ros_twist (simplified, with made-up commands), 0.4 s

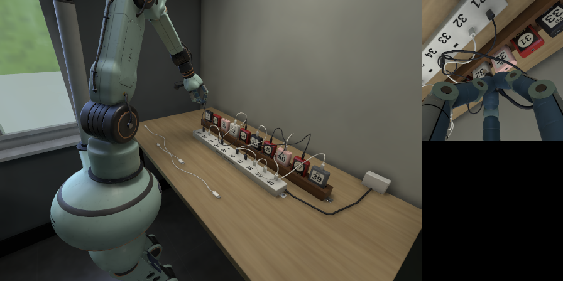R 464 234 234, 44 -4 -90, 86 31 41, 1, tips 0 -4 144, 9 3 146, -10 4 146. Base. Camera -100 -619 556, 53 71 -48, 81 -58 3

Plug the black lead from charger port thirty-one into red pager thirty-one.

twist: {linear: {x: 0.173, y: 0.100, z: -0.047}, angular: {x: 0.36, y: -0.35, z: -0.40}}
gripper: {position: 0.002}
thumb: {thumb_x: 0.000, thumb_y: -0.001, thumb_z: 0.002}
index: {index_x: 0.000, index_y: 0.000, index_z: 0.000}
middle: {middle_x: 0.000, middle_y: 0.000, middle_z: 0.000}
cmd_vel: {linear: {x: 0.000, y: 0.000}, angular: {z: 0.000}}
